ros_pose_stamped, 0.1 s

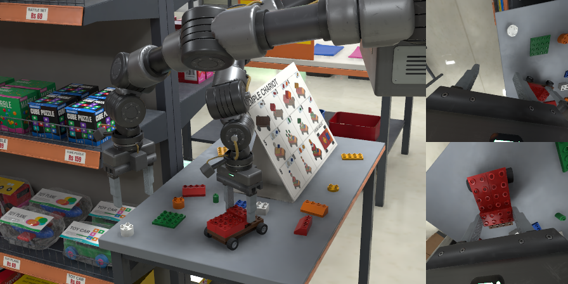R 410 -3 58, 0 0 -100, 76 -65 0, 62. L 640 100 149, 0 0 -100, -65 -76 0, 74. Base. Camera 269 1327 788, 14 -92 -38, -99 -13 -4
right_pose: {position: {x: 0.4104, y: -0.0026, z: 0.0577}, orientation: {x: -0.908, y: -0.419, z: 0.001, w: 0.002}}
right_gripper: {position: 0.0625}
left_pose: {position: {x: 0.6401, y: 0.1005, z: 0.1487}, orientation: {x: 0.938, y: -0.345, z: -0.001, w: 0.000}}
left_gripper: {position: 0.0745}
base: {forward: 0.0000, left: 0.0000, turn_left: 0.000}

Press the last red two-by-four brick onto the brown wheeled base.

right_pose: {position: {x: 0.4113, y: -0.0016, z: 0.0556}, orientation: {x: -0.908, y: -0.419, z: -0.001, w: 0.000}}
right_gripper: {position: 0.0527}
left_pose: {position: {x: 0.6401, y: 0.1004, z: 0.1488}, orientation: {x: 0.939, y: -0.345, z: -0.002, w: 0.000}}
